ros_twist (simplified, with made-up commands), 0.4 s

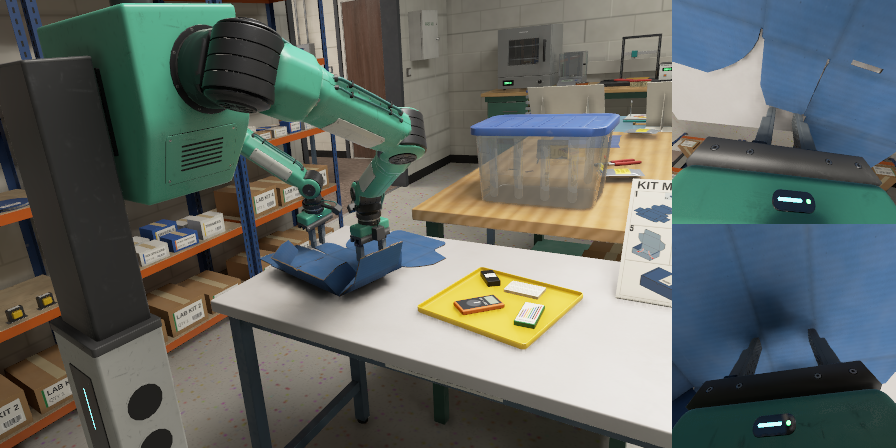R 626 -18 15, 0 0 -100, 99 -16 0, 70. L 664 233 18, 15 14 -98, -99 9 -14, 25. Base. Camera -438 -880 590, 70 65 -31, 65 -75 -9

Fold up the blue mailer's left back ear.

right_twist: {linear: {x: 0.000, y: 0.000, z: 0.000}, angular: {x: 0.00, y: 0.00, z: 0.00}}
right_gripper: {position: 0.070}
left_twist: {linear: {x: 0.004, y: 0.001, z: 0.005}, angular: {x: -0.23, y: 0.27, z: -0.08}}
left_gripper: {position: 0.026}
cmd_vel: {linear: {x: 0.000, y: 0.000}, angular: {z: 0.000}}
